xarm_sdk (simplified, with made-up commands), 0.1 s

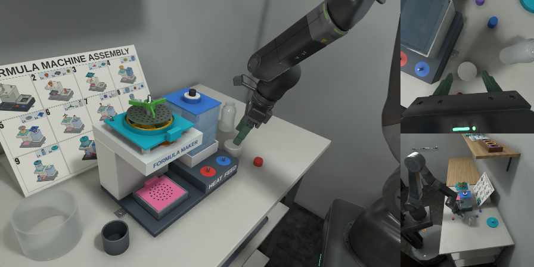R 470 -178 72, 33 9 -94, 26 -97 0, 70. Base. Camera 286 524 516, 34 -77 -54, -88 -46 9
arm.set_servo_cartesian([470.0, -177.6, 72.3, 179.9, -20.2, 15.2])
arm.set_gripper_position(537)
base.move(0.0, 0.0, 0.0)

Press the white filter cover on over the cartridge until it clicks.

arm.set_servo_cartesian([469.9, -177.3, 72.6, 179.9, -20.2, 15.2])
base.move(-0.1, 0.1, 0.0)
